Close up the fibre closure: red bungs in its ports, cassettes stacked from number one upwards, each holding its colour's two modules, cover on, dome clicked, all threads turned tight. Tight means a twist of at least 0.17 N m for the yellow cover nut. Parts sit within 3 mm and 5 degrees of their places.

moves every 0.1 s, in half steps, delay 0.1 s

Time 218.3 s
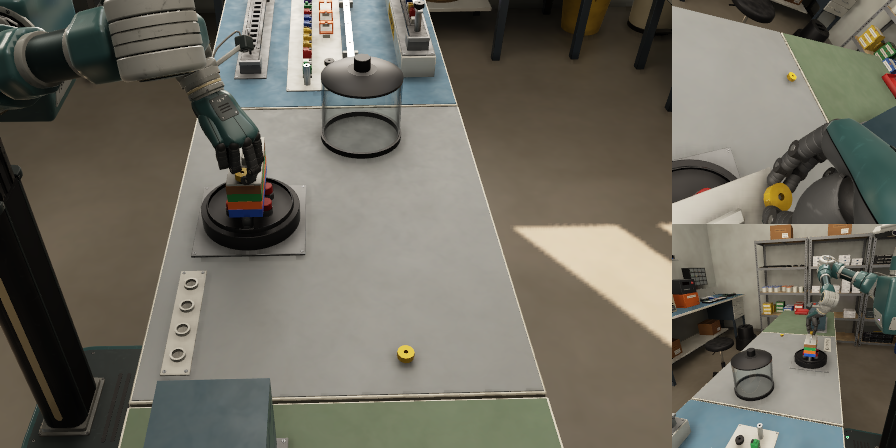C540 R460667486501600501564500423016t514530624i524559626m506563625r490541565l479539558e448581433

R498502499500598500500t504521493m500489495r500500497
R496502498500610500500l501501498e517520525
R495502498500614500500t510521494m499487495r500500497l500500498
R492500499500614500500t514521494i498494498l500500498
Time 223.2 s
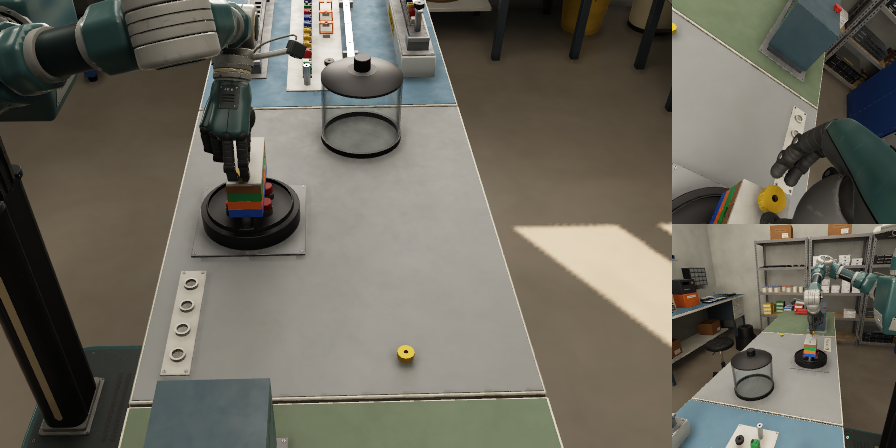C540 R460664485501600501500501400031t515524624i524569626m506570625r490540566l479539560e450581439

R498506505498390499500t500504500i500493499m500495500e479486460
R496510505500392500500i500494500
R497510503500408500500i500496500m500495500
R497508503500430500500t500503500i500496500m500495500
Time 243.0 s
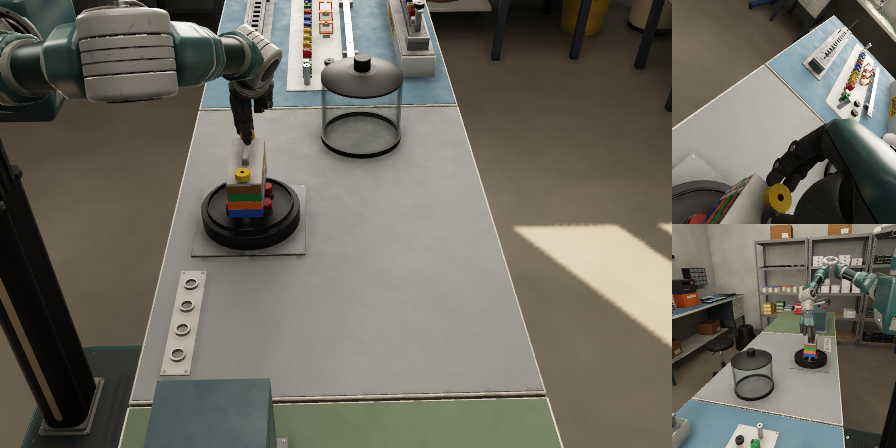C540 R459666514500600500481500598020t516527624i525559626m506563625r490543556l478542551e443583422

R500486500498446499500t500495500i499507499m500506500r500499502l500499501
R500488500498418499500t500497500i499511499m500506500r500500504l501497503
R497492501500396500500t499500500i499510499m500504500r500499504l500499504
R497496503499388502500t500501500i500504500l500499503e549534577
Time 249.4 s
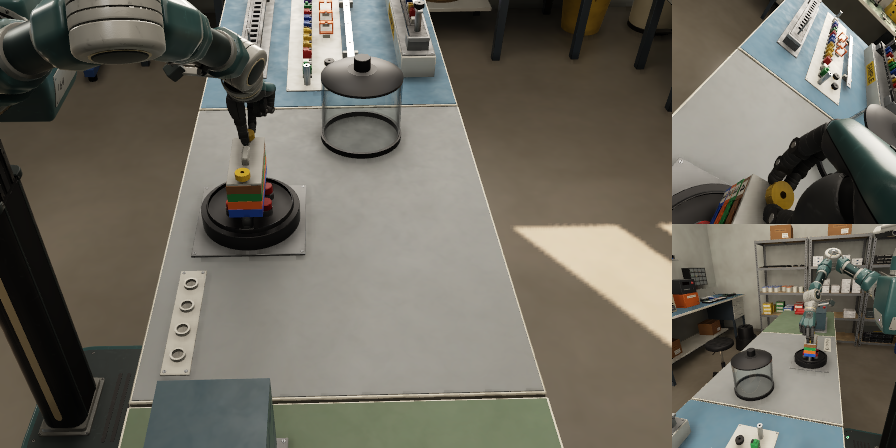C540 R458667514500600500506500600016t515531624i524560625m507564624r490543556l478542551e440572426

R501498503t501515495i498493498m499493498
Rt501517494m500492497
Rt501510497i499495498m500495498
R500496504t500501500i500498500m500499500
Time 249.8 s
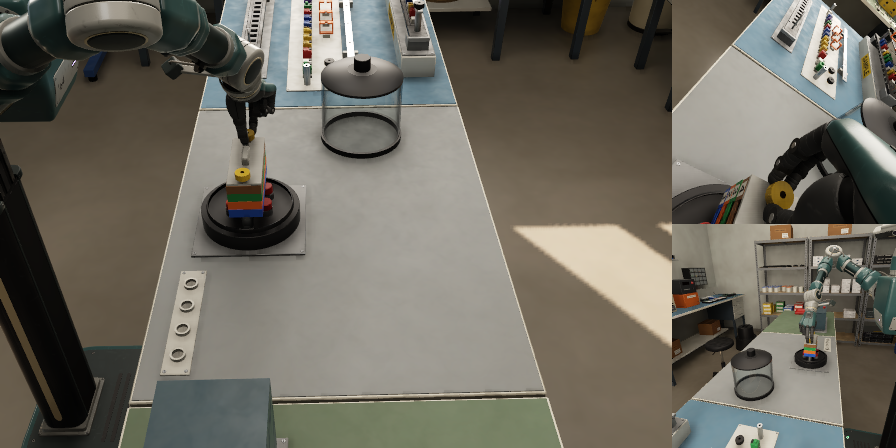C540 R458667514500600500508500600016t515532624i524561625m506564625r490543556l478542551e439569428

R500494504t500499500i501500500m500501500
Rt500498500i500501500m500502500
R498492504501490498500i500502499m500502499
R498486504500468500500t500498500i500503500m500503500
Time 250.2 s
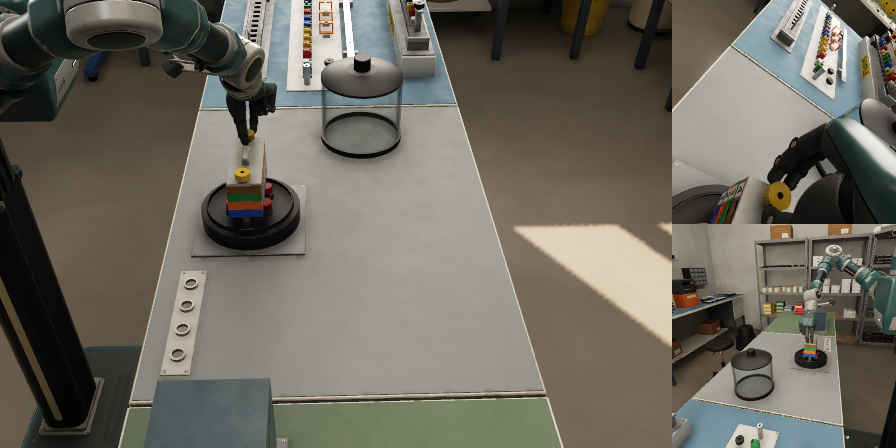C540 R459666514500600500507500600020t516528624i525562625m506565625r490543556l478542551e439569428

R497486501500442500500t499496500i500507500m500504500r500499502l500499502
R498490499500412500500t499496500m500502501r500499504l500499503
R498494499499390502500i499504500m500501500r500497505l501498506
R498498504499382502500t500499500r500499506l501499503
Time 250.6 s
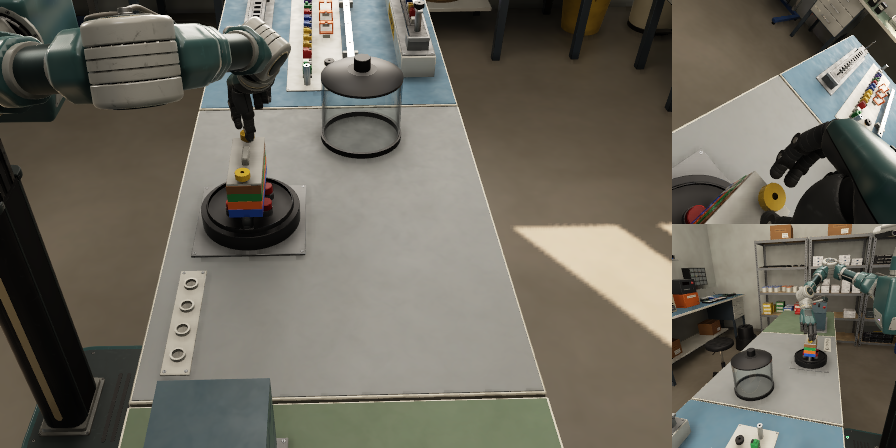C540 R459663514501600500459501591029t515524624i524568625m506569625r490542559l478541553e443584422

R498500505500382500500l500500502
R497500503498382499500m500501500r500500504l500500502
R497498501498380499500e538510596
R497500501498380499500
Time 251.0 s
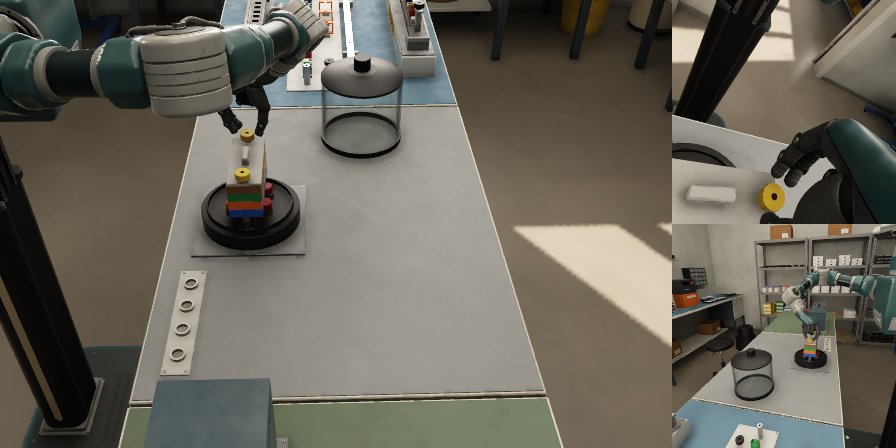C540 R459663514501600500404501528030t515524624i524569625m506569625r490540565l478540557e454595436

R497502501497382501500l500500501
R499502502496382498500r500500501l500500501
R499500502496382498500e508486576
R498498504496380498500l501499502
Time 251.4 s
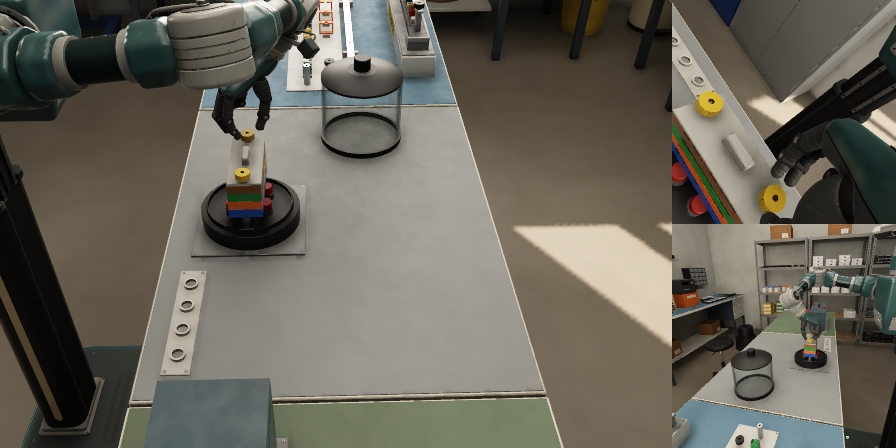C540 R459663514501600501416501446031t515524624i524569625m506570625r490540566l478540558e459596454

R498498504499380497500e493454556
R498500504499382497500
R499500502498382499500e490464522
R499500502498382499500
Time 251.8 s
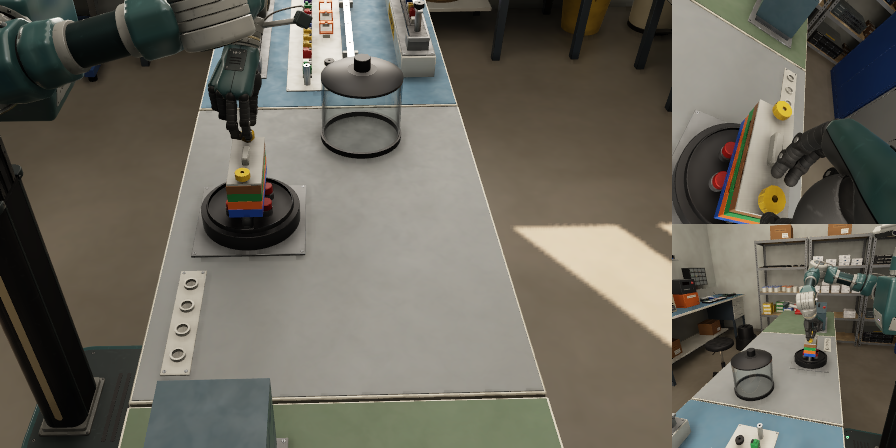C540 R459663514501600500487501401031t515524624i524569625m506570625r490540566l479539560e458588465

R499498502498382499500
R497500503500382500500
R497500503500384500500e487476450
R497500501500384500500
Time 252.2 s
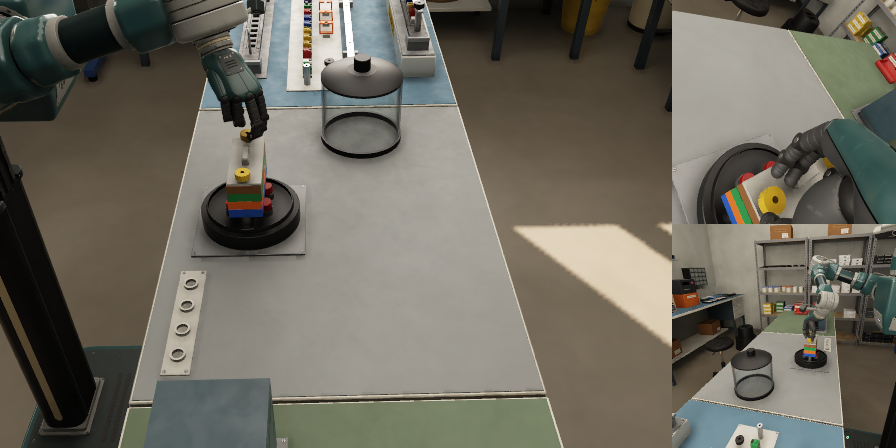C540 R460663515501600501567500426031t515524624i524569625m506570625r490540566l479539560e456583462

R497498501498382499500e481494406
R497498503500382500500
R497500503500382500500
R497504503500382500500e455510381
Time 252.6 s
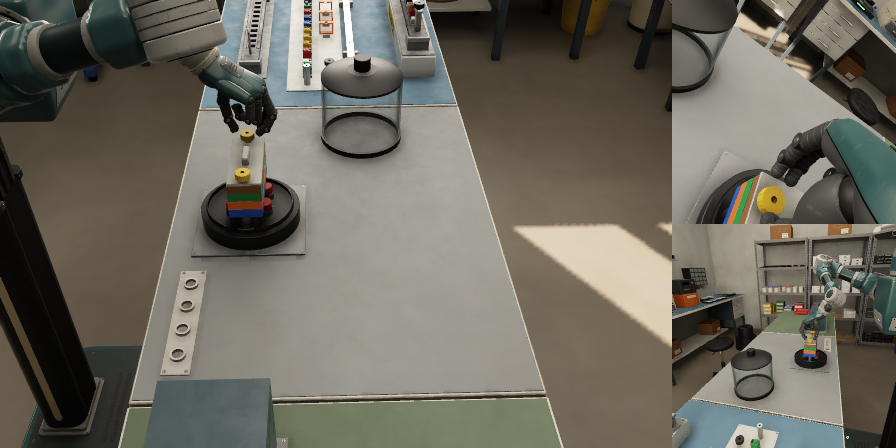C540 R459663515500600500600500502031t515524624i524569625m506570625r490540566l479539560e452581444

R497506501500388500500t500504500i500496500m500496500
R497506501502398501500t500505500
R497508501502408501500i500495500m500496500e462486452
R499510502502422501500t500504500i500495500m500496500
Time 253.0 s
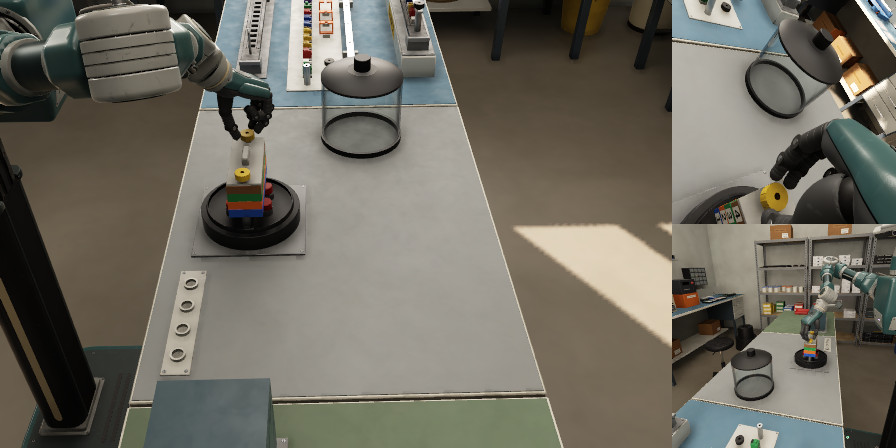C540 R459665514500600499569500572023t515528624i524566625m506566625r490540566l479539560e443582423

R501508503502436501500t500504500i500495500m500496500
R501506503502456501500t500501500i500501500m500501500
R501504503501482498500t500506498i500498499m500498499r500500499l500500499
R499504502500508500500t501514496i499494498m500495498r500500497l500500497e504518491
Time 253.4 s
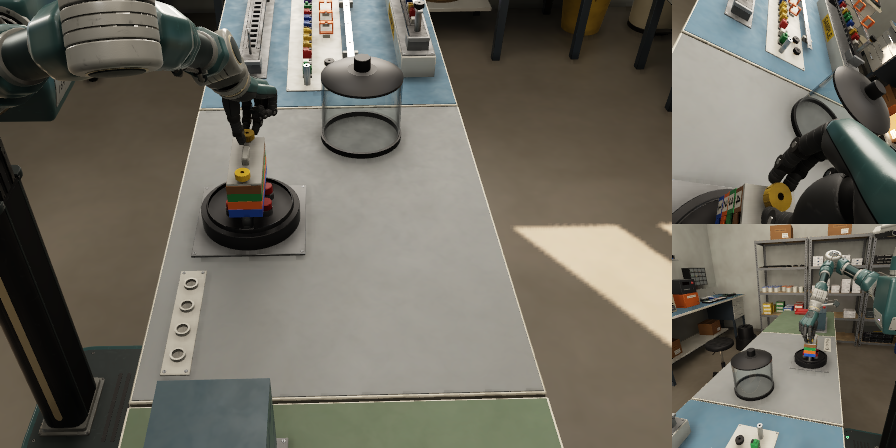C540 R459666515500600500535500594021t515528625i524563625m506564625r490540566l479539560e439575423

R499502502500534500500t502520493i499491497m500491496e507548475
R498502504500560500500t502519494r500500497l501500497e516574474
R500500504500582500500t502519494i498491497m499492497r500500497l501501497e527576494
R500500504500596500500
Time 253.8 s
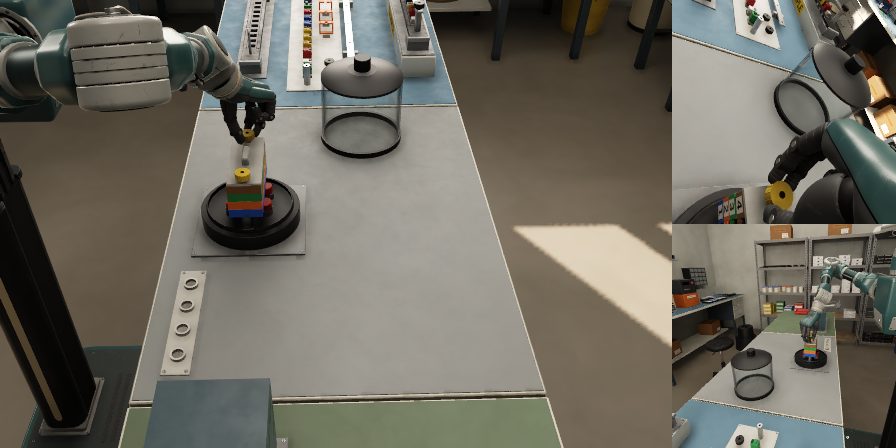C540 R459666514500600500561500579016t515531624i524561625m507563624r491540563l479539556e441583419

R502500505499606497500r499500497l500500498
R503500503499614497500r499500497l500500498e556508600
R503500503498618499500e553498618
R502500501498618499500r500501497l500501498e541494624
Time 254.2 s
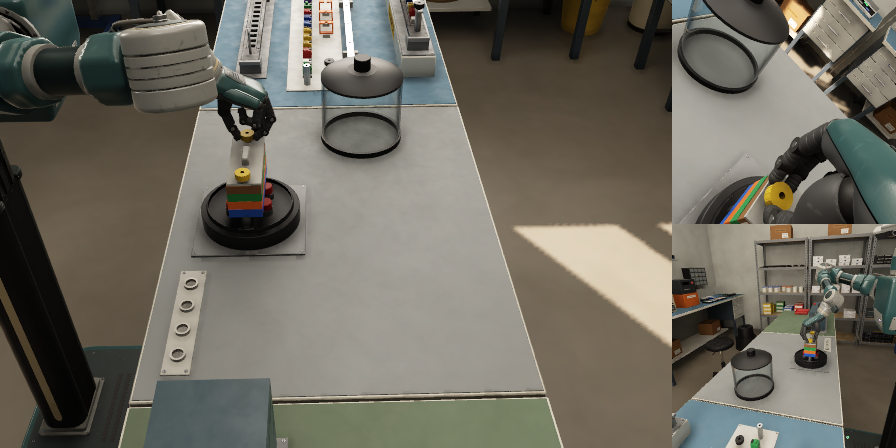C540 R459666515500600501599500513016t515531624i523561625m505562624r490540559l479540553e451591432

R502500501498618499500
R502500501498620499500e520498597
R501500498498620499500t503519494r500501499l500501499e508484591
R501500498498618499500e497464575
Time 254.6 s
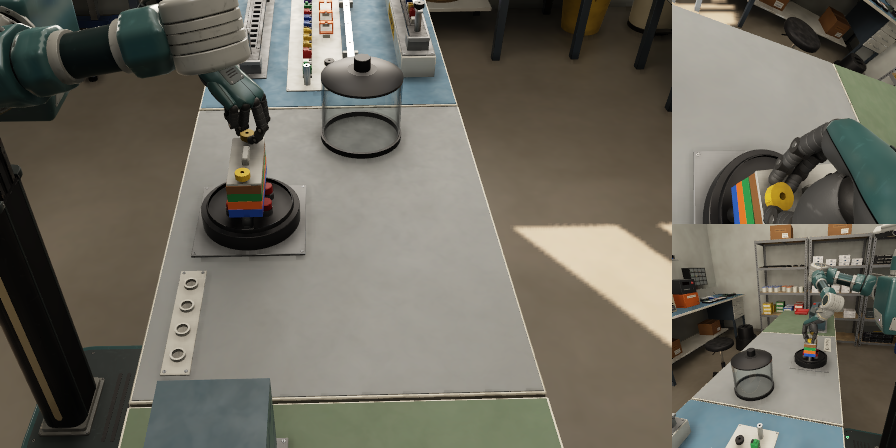C540 R459666515501600501575500434016t514530624i523561625m505562624r490541557l479541552e458591454

R501500498497618501500e497478556
R499500497499620502500r500502499
R499500497500620500500
R498500499500618500500
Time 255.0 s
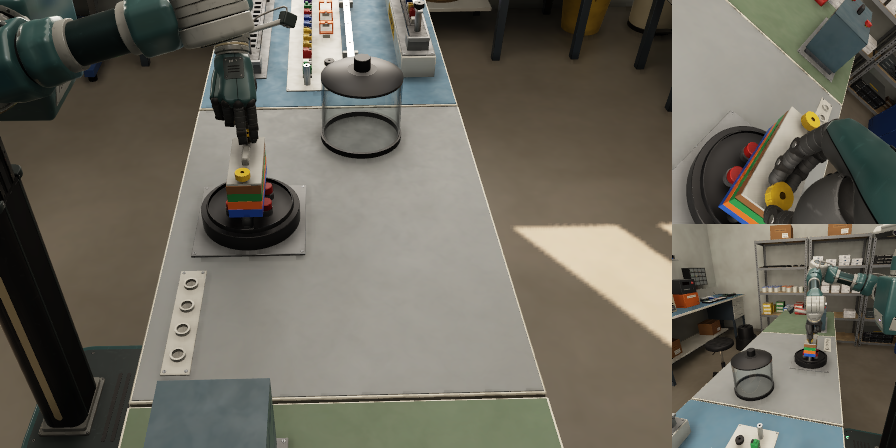C540 R460666514502600500499500400016t514531624i523561625m505562624r490542556l478542551e458588466

R496500498502618501500e504520476
R496500498502620501500
R496500500502620501500
R496500500502620501500
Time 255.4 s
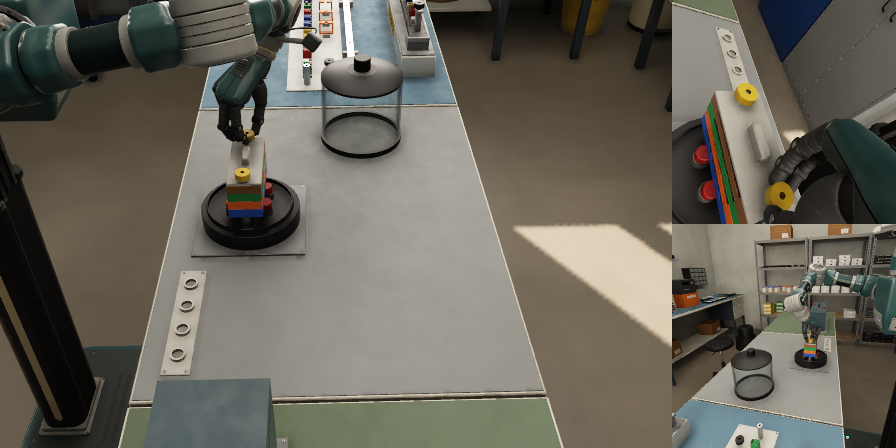C540 R459667514502600499424501435016t514531624i523561625m505563624r490543556l478542551e459592462

R497500501502620501500
R497500503502620501500
R497500503503620499500
R497500503503618499500
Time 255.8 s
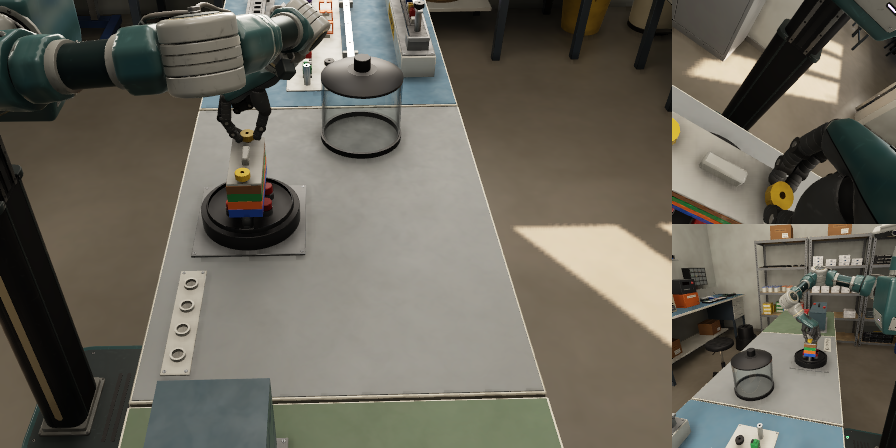C540 R459667514501600498401501515016t515531624i523561625m505563624r490543556l478542551e457594446

R498500504503618499500
R498500504503620499500
R498500504503620499500
R500500504503616499500
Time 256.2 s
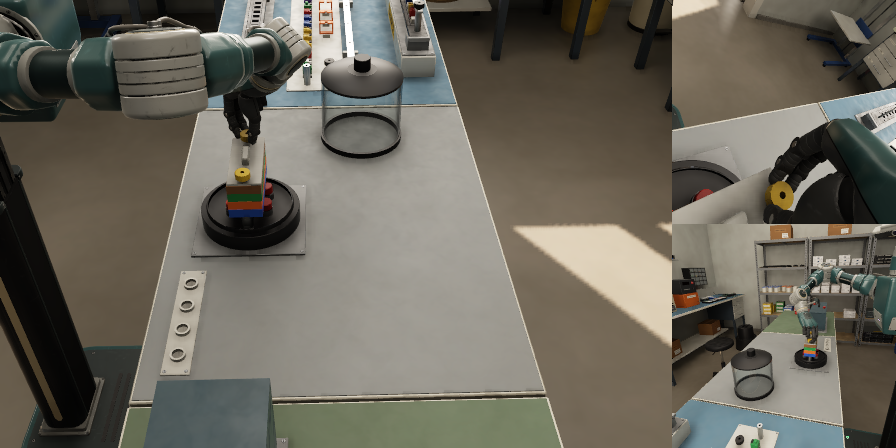C540 R459667514500600498446502584016t515531624i523561625m505563624r490543556l478542551e449591427

R500500504503596499500
R500500504503570499500
R500500504501538498500
R501500503501514498500
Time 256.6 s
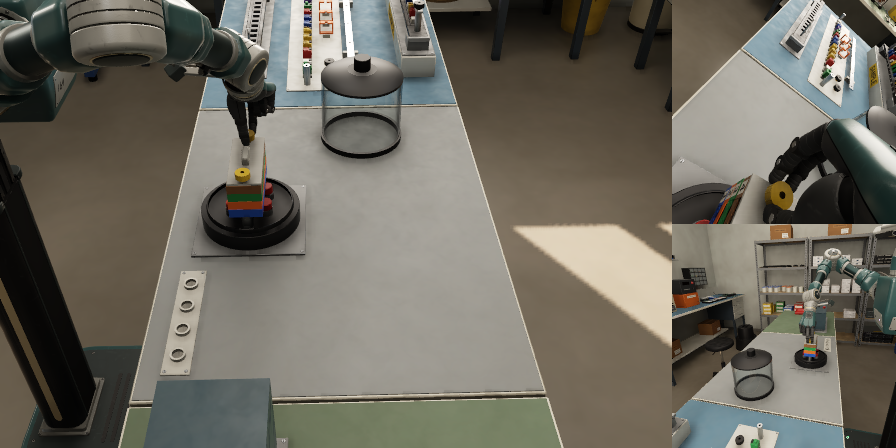C540 R459667514500600500505500600016t515531624i523561625m505563624r490543556l478542551e440573426

hold
hold
R500498504500500500500t501509498i499495499m500496499
R500496504t499500500i500499500m500499500
Rt500499500i500501500m500501500
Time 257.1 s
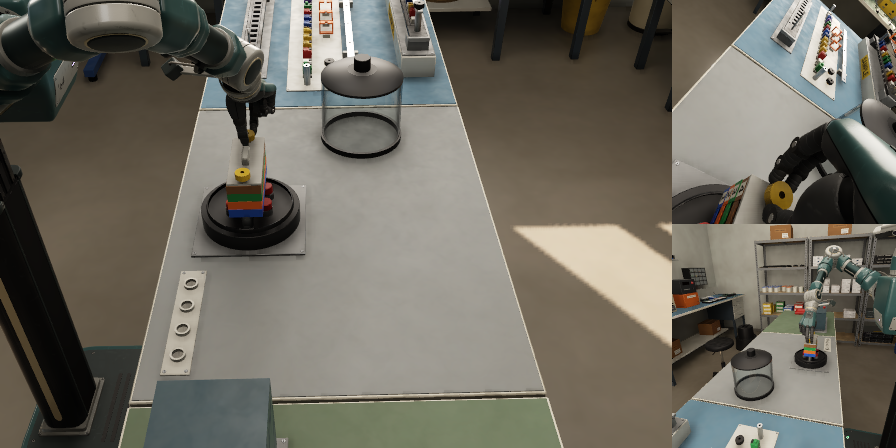C540 R459667514500600500507500600016t516531624i524561625m505563624r490543556l478542551e439570428

R498494504500496500500t500499500i500502500m500502500
R498488504500476500500t500499500i500502500m500503500
R497484501500452500500t500499500i500503500m500503500
R499488497500420500500t500498499i500504500m500503500
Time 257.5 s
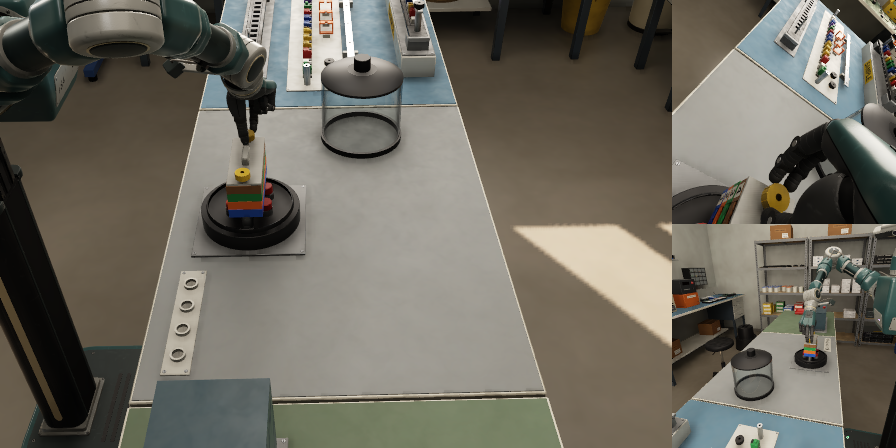C540 R459665515500600500501500600022t516527625i524563625m505565625r490543556l478542551e440573426

R498492499498396499500t500497499r500499501l500499501e544588513
R498498504500384500500i500503500m500502500r500499502l500499504e552566550
R498498505499380502500t500499500m501502500r500498506l500499503
R497500503499380502500r500499504l501499505
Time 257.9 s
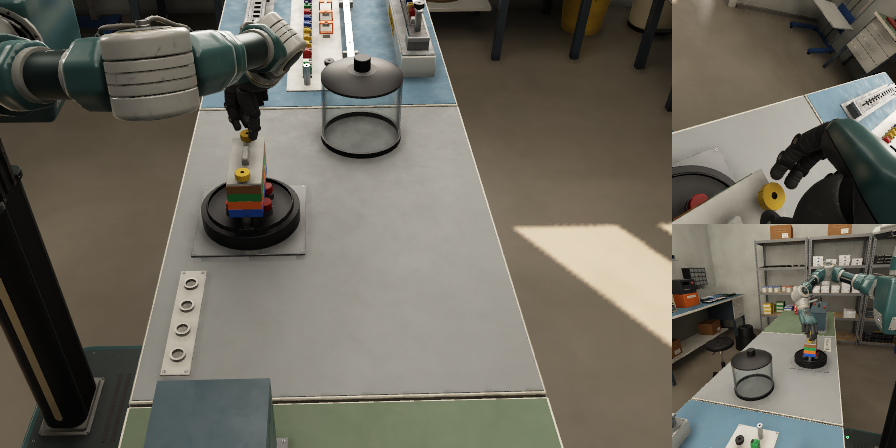C540 R459663514501600500437501578028t515525624i524567625m505568625r490542557l478541552e448590427

R497500501498382499500i500501500l501499504
R498500499498382499500r500498503l501499504
R497500501498382499500r500498503e524498594
R497500501498380499500r500499503
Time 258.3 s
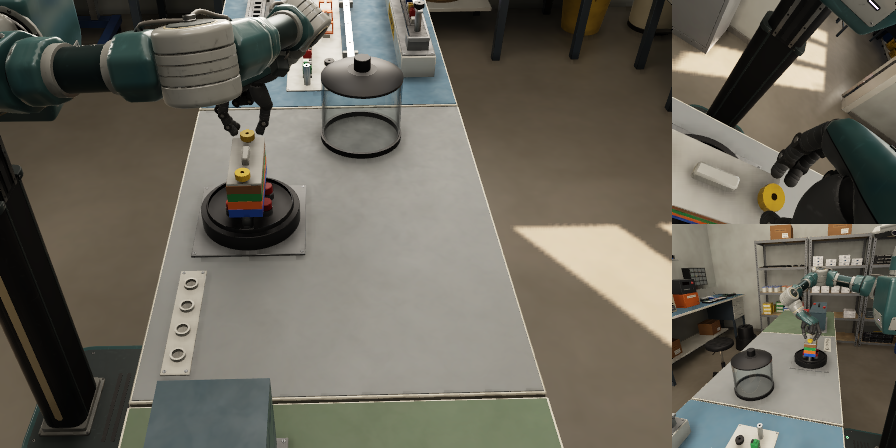C540 R459663514501600500400501503030t515525624i524569625m506569625r490540562l479539558e457595444

R499500502496380498500l500500501
R499500502496382498500r500501501
R498500504497382497500r500501501e495460559
R498500504499382497500r500501501e489444545
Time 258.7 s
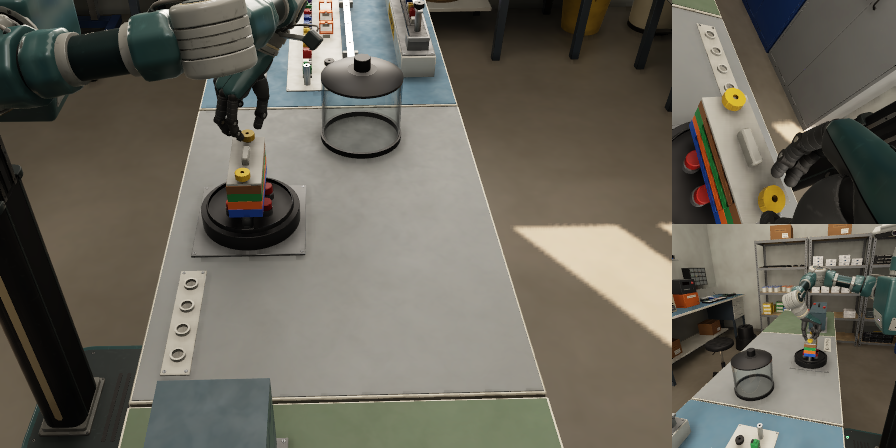C540 R459663514500600500433500426030t515525624i524569625m506569625r491540565l479539559e459594460

R499498502498382499500
R499500502498382499500
R499500502498382499500
R497500501500382500500
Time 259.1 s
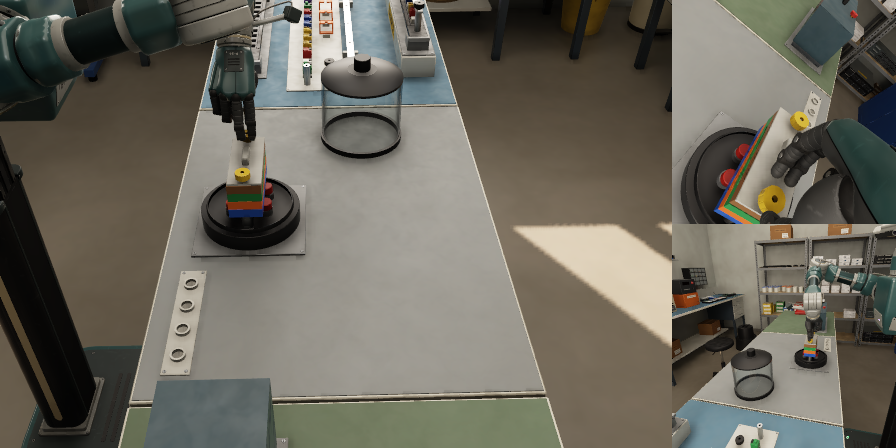C540 R460663514501600500512500401030t515525624i524569625m506569625r491540566l479539560e457586465

R497498503500382500500
R497498503500382500500
R497500503498384499500
R497500501500384500500
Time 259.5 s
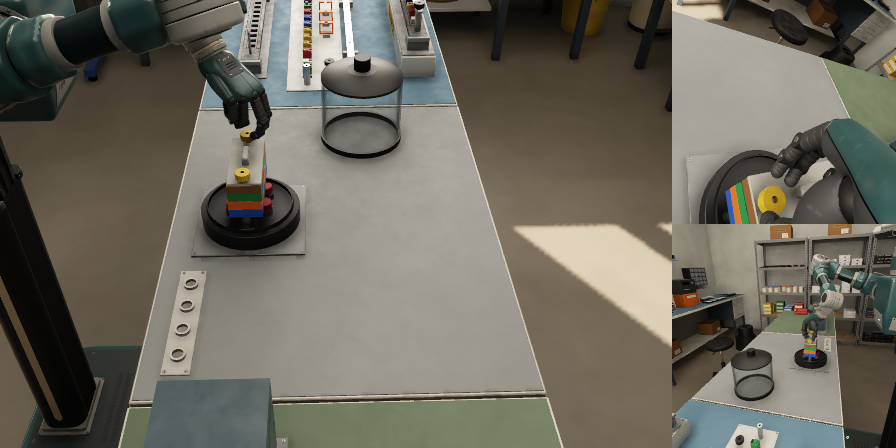C540 R460663515501600501583500445030t515525624i524569625m506569625r491540566l479539560e455581456

R497500501500382500500
R497502501500382500500
R497504503500384500500t500501500i500498500m500498500e450508386
R498506504503394499500t500504500i500496500m500496500
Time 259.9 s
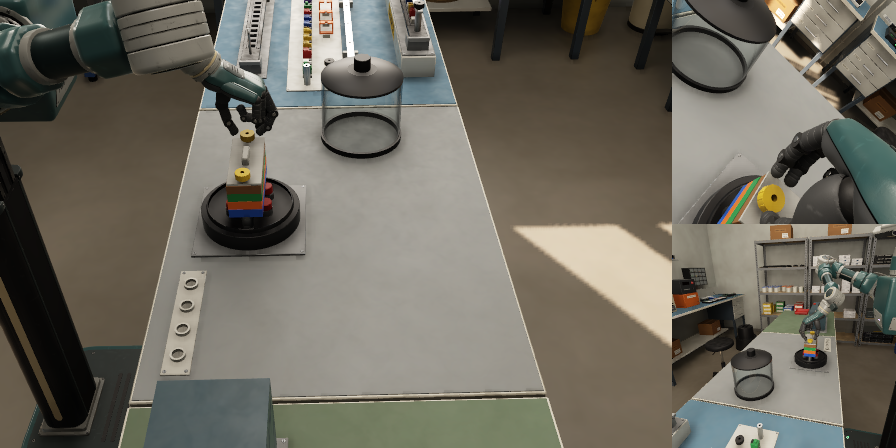C540 R459664514500600500596500527030t515525624i524569625m506569625r491540566l479539560e448581433

R498508504502406501500i500496500e461490441
R499510502502416501500i500496500m500496500e471482472
R501508503502428501500t499503500i500496500m500501500e484484486
R502506501502448501500i500496500e493490497
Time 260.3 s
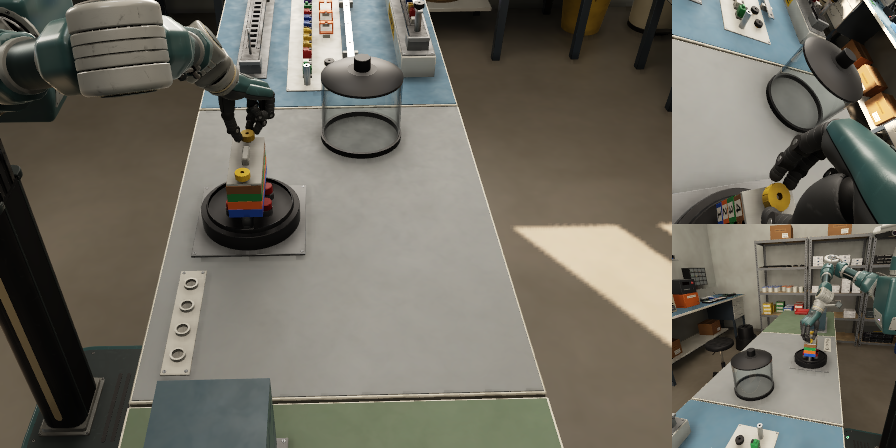C540 R459666515500600499555500584022t516528624i524565625m506565625r491540566l479539560e441580421

Rt499498500i500496500
R499502502501506498500
R498502504498534499500t500507498i499498499m500497499
R497504503498556499500t501515496i499495498m500494498r499500497l500500497e515552487
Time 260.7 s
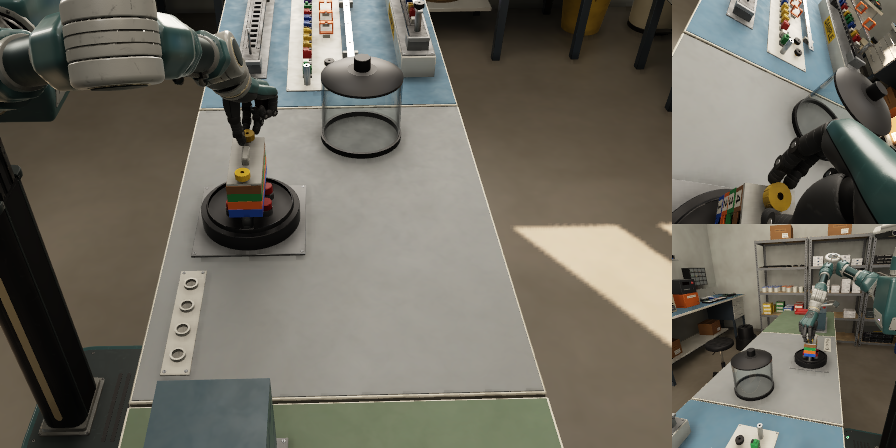C540 R459666515500600500537500593023t515527624i524561626m506567625r491540566l479539560e440579421

R499502502500578500500t502521494i498492497m500491497l501500497e524566495
R501500503501594498500t502518495i499491497r500500497
R503500503501606498500r500500497l501501497
R505500504500614500500t502516495m499492497
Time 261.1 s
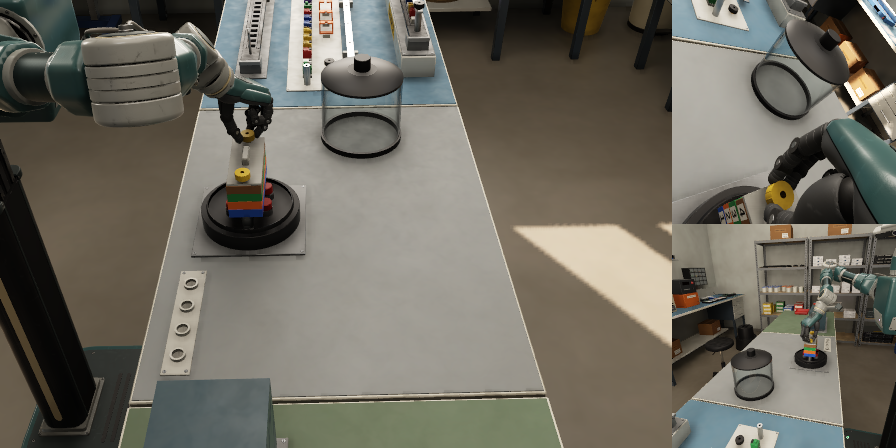C540 R459667514500600500579500562016t515532623i524561625m507564624r490540563l479539557e445589422

R504500502500618500500r500500497l500500498e552502613
R502500501498620499500m499493498r500501497l500500498e543490624
R503500499498620499500
R501500498497618501500m500494498r500501498l500501498e521502601
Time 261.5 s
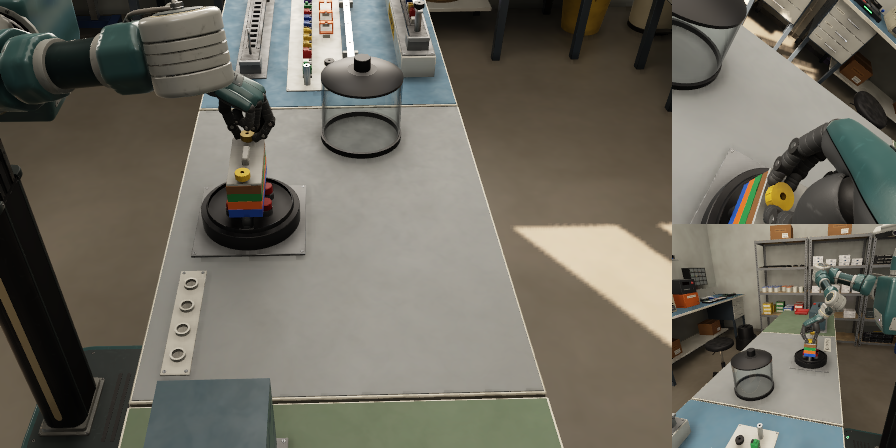C540 R459667515500600502599500483016t515531624i524559625m506563624r490540559l479540554e455590444

R501500498497618501500e509484587
R499500497497620501500t503518494r500501498l500501498e497464580
R499500497497620501500e497476556
R499500497500620500500
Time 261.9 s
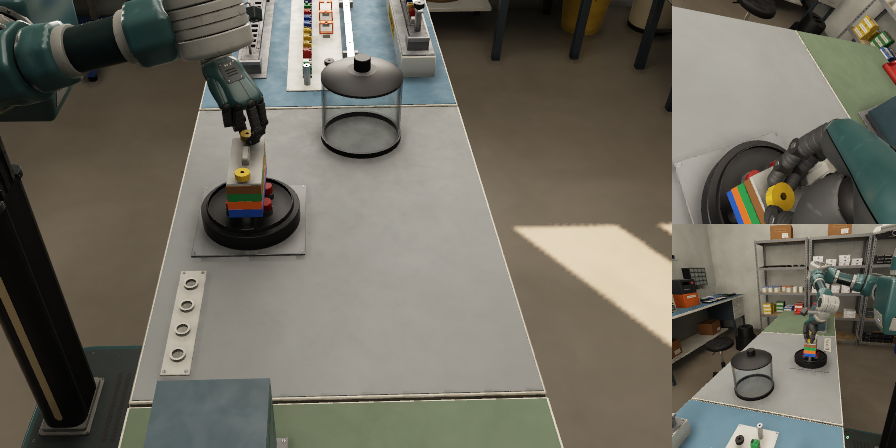C540 R460667515501600501552500415015t514531624i524559625m506563624r490541557l478541552e457588462

R497500497500620500500i498493498r499501499l500501500
R496500498501618503500
R496500498501618503500e504520476
R496500500502620501500
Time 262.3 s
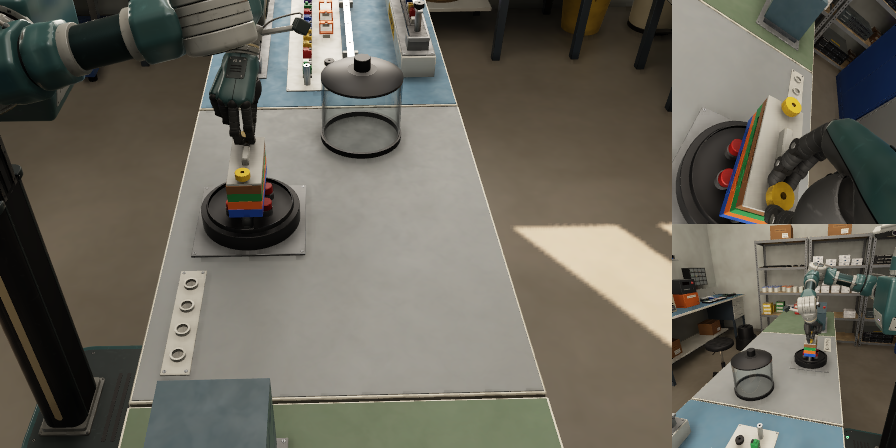C540 R460667514502600499470500405016t514531624i524560625m506564624r490543556l478542551e458591465

R496500500500620500500t504517495m499492497
R496500500502618501500
R495500502503618499500
R495500502501618498500
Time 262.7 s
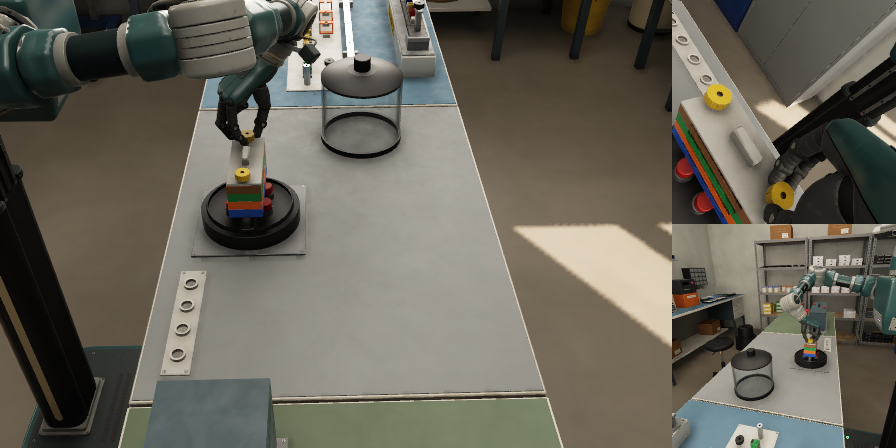C540 R459667514501600499408500461015t515532624i524560625m506564624r490543556l478542551e458594455

R497500503500618500500
R497500503502616501500
R498500504503616499500t501517495
R498500505501618498500
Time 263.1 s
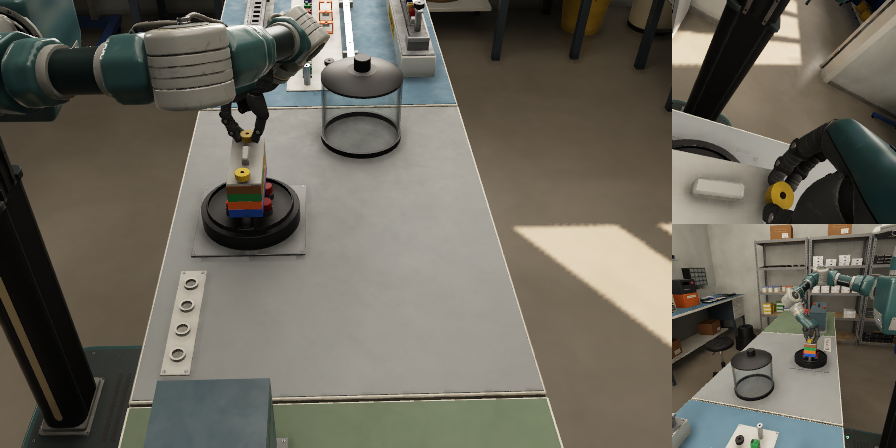C540 R459667514500600499410501544015t516531624i524560625m506563624r490543556l478542551e453594436

R499500506501618498500
R500500504501614498500
R500500504503596499500
R502500505503572499500e469400534
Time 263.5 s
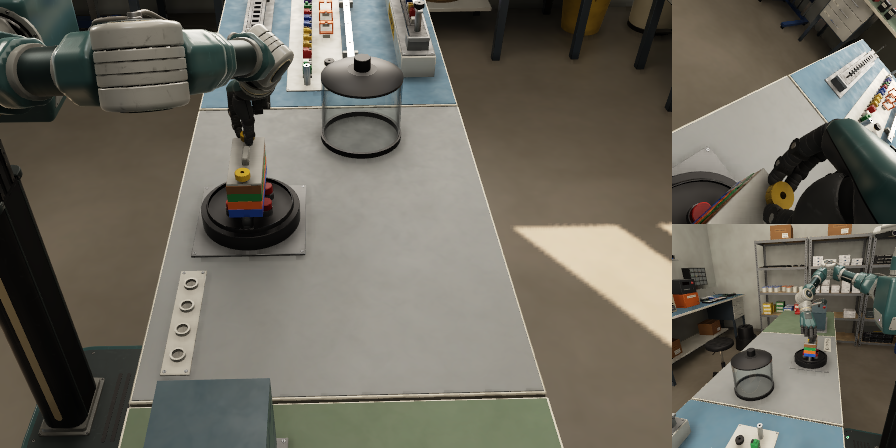C540 R458667514500600499474501596015t515532624i524560625m506564624r490543556l478542551e444584423

R502500505502540501500
R503500503500516500500
hold
R501500503
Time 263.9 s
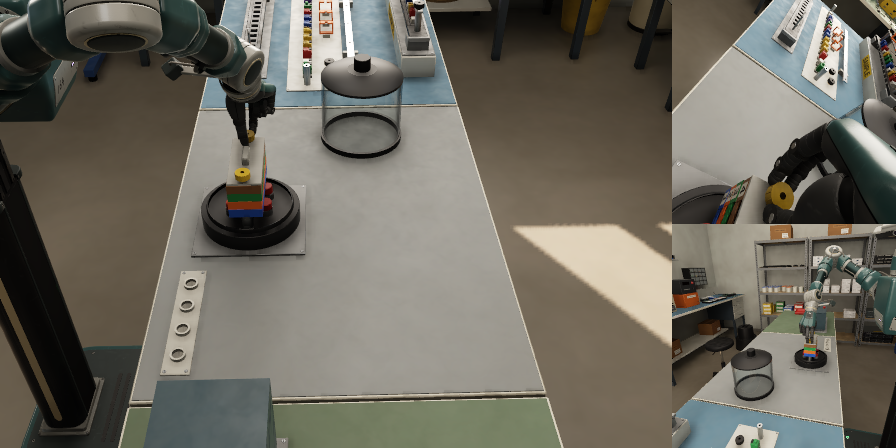C540 R458667514499600500508500600016t515531624i524560625m506563624r490543556l478542551e439570428

Rt501513495i499493497m500494497
R501498503t500505499i500497499m500498499
R500496504t500499500i500501500m500501500
Rt500499500m500501500
R500494504501496498500t500499500i499502500m500502500
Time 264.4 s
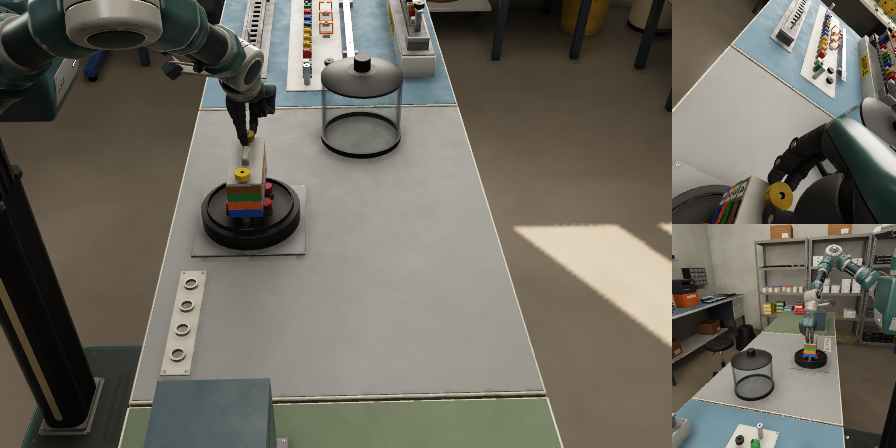C540 R458667514500600500508500600019t516529624i524561625m506564625r490543556l478542551e439569429

R498490504500478500500t500498500i500502500m500502500
R499484502500454500500t500496500i500506500m500505500r500500501l500500501
R498488499498422499500t499496500i500506500r500499504l501498503
R498492499498396499500i500505500m500502501l501497504e544590509
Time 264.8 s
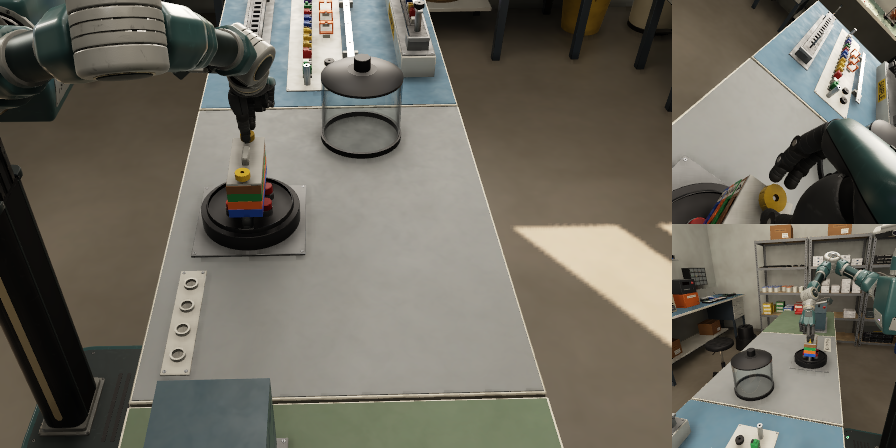C540 R459664514500600500485500599026t516526624i524566625m506568624r490543556l478542552e441577424

R498496504499384502500r500498506l500499504e552570545
R498498505499382502500r500500504l500500502
R497500503499382502500r500500504l500500502
R496500500500380500500t500501500r500500502
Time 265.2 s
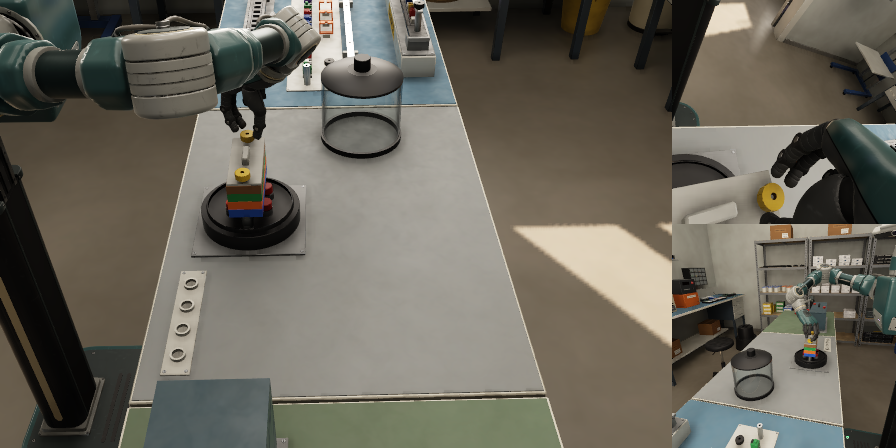C540 R459664514501600500417501556031t515524625i524569625m506569625r490541563l478540556e450592430

R497500501498380499500r500500502l501500502
R497500501498382499500r500500502e526500595
R498500504496382498500l501500502
R499500502496382498500r500499501
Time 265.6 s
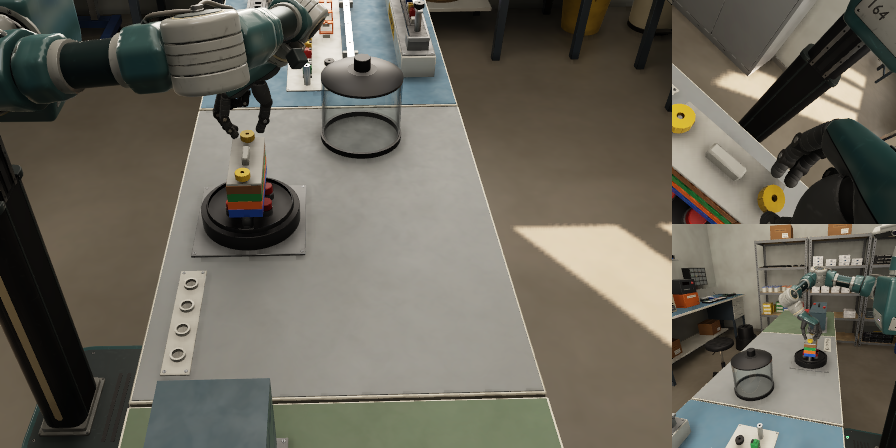C540 R459663514500600501404501473030t515524625i524569625m506569625r490541565l479540558e457595449

R499500502496382498500
R499500502498380499500l500499501e497468556
R498500504498380499500e490448548
R498500504499382497500
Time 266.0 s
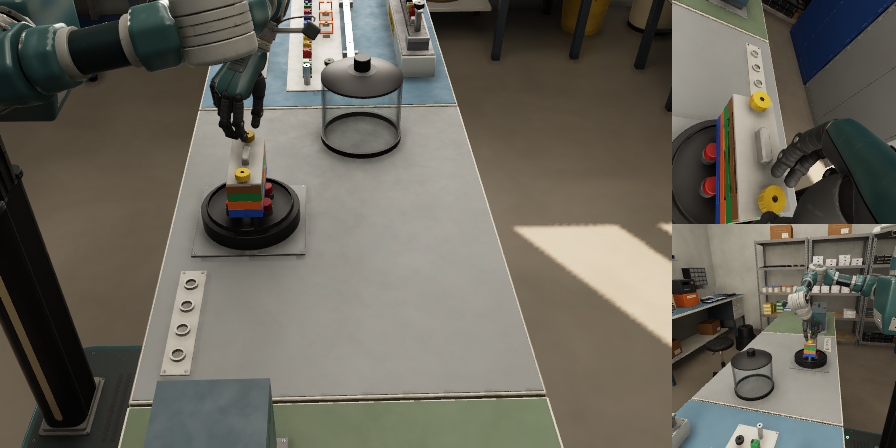C540 R460664514501600500468500405030t515525625i524569625m506569625r490540566l478539560e458589465

R498500504498382499500
R499500502498382499500e491472491
R497500501500384500500
R497498501500384500500
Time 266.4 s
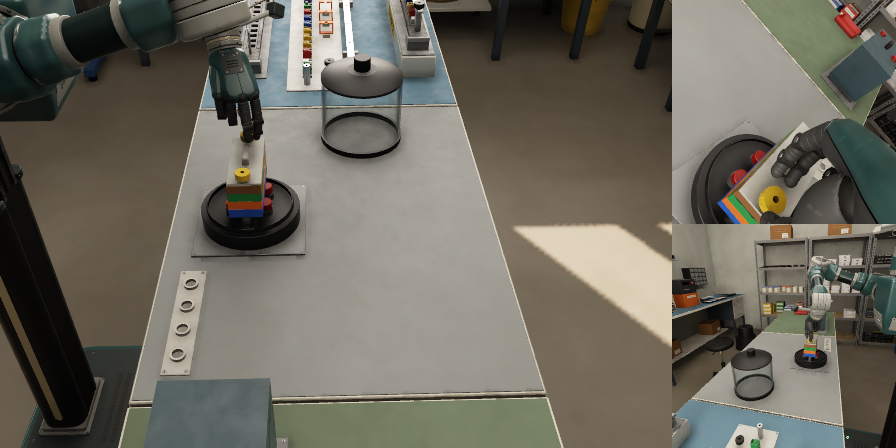C540 R460664514501600500541500409030t515525625i524569625m506569625r490540566l478539560e456584465

R497498503500382500500
R497500503498382499500
R497500503500382500500
R497500501500382500500
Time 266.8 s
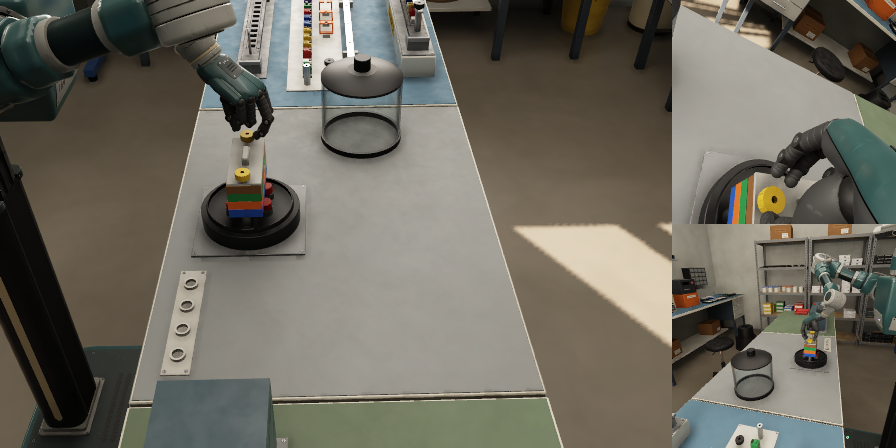C540 R459664515501600500596500472030t515525625i524569625m506569625r490540566l478539560e454580452

R497502501500382500500
R497504501500384500500t500503500i500498500m501497500
R497506503502394501500t500505500i500495500m501495500e453506409
R497508503502404501500t500505500i500495500m500495500
